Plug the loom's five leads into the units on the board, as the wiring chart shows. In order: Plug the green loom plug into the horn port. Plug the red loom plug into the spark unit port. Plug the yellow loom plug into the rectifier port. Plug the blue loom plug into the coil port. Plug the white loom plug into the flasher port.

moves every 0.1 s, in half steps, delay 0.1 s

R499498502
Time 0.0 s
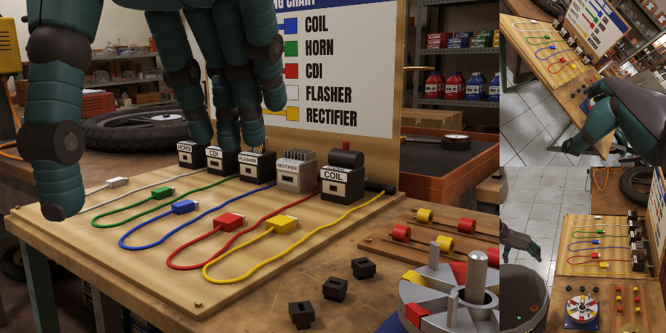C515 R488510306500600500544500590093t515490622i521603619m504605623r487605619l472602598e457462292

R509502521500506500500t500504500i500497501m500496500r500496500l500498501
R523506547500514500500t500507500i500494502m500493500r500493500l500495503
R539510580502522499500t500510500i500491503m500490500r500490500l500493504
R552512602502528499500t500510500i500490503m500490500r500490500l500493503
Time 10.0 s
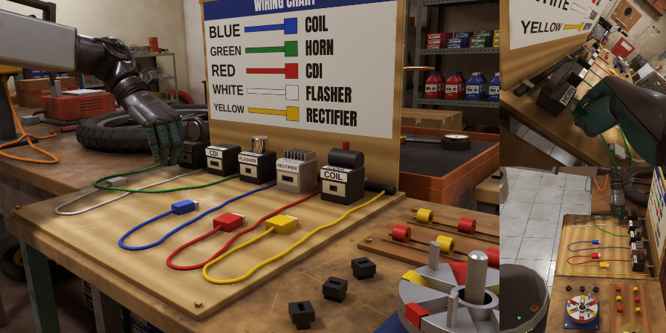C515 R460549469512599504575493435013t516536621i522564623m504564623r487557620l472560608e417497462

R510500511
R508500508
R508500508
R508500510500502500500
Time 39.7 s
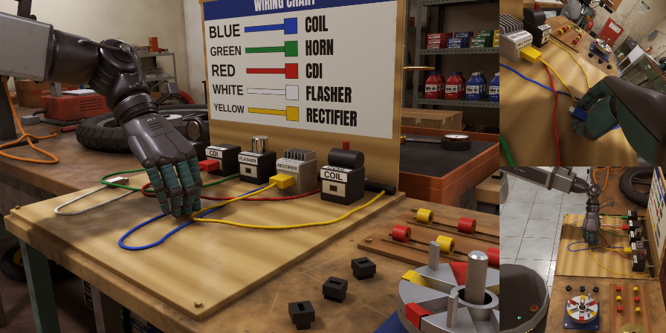C515 R474553412511599506562498422029t515525622i521569623m504569623r487570619l473571607e429498414

Rl500501500
Ri500501500
hold
hold
R502504501t500504500i500496500m500496500r500496500l500495500
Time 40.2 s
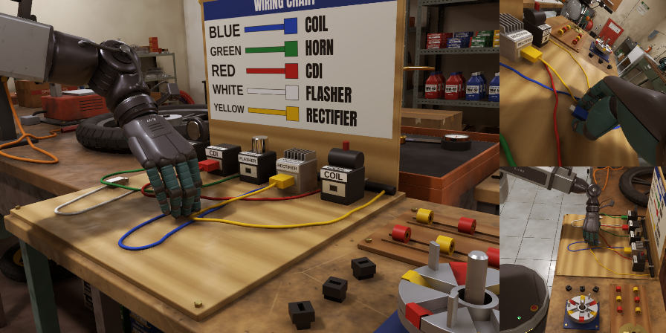C515 R474554412511599506562498422027t515526622i521568623m504569623r487569619l473571607e429499414

Rt500506500i500495500m500495500r500495500l500493500
Ri500494500m500495500r500495500
Rt500505500i500493499m500495500r500495500l500496500
Rt500504500i500493499m500494500r500495500l500496500
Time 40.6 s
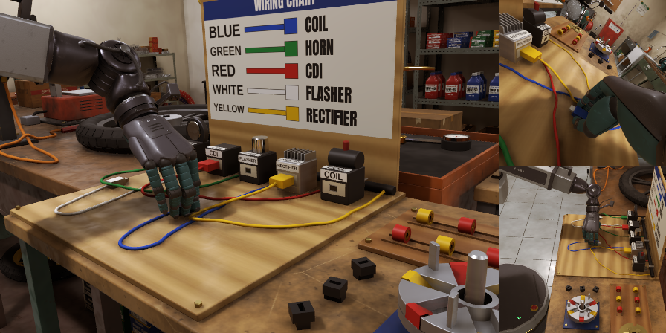C515 R474554412511599506562498422018t515532622i521564623m504565623r487563619l473564608e429499414

Rt500500499i500499500r500495500
Rt500502499i500499500m501498499r500495500l500497500
Rt501514495i499493498m501496498l500496500
Rt503525491i499487497m501493497
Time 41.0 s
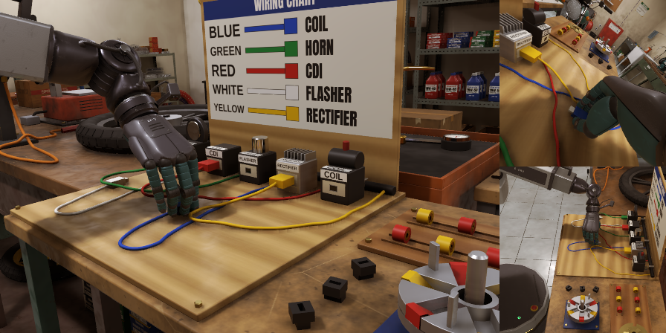C515 R474554411511599506563498422016t515531622i521562623m504563623r487557619l472560608e429499414

Rt504531486i499483495m500490497
hold
hold
Ri499482495m501490496r500499500
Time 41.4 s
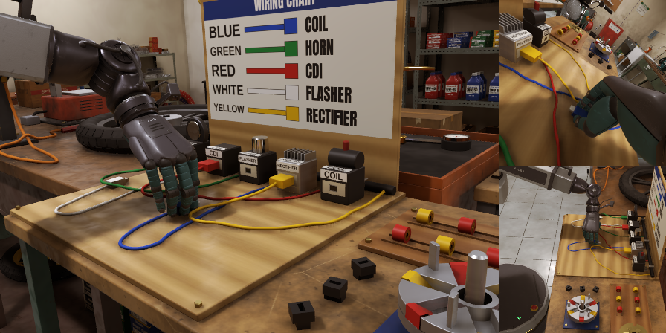C515 R474554412511599506563498422013t515534622i521562623m504563623r487557620l472558608e429499414

Rt504529485i499481494m501489496
hold
hold
hold
hold
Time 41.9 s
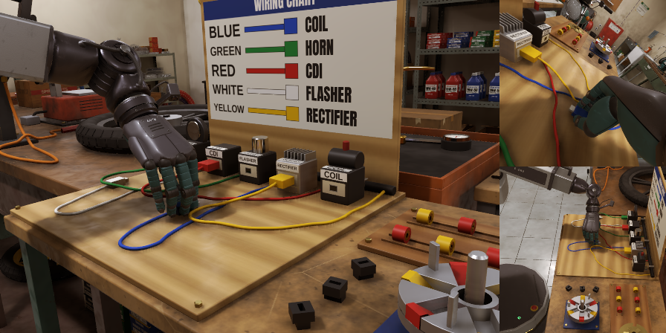C515 R474554412511599506562498422013t515534622i521562623m504563623r487556620l472557608e429499414

R517490515
R533478525500498500500
R551464534498496501500
R564458533498494501500
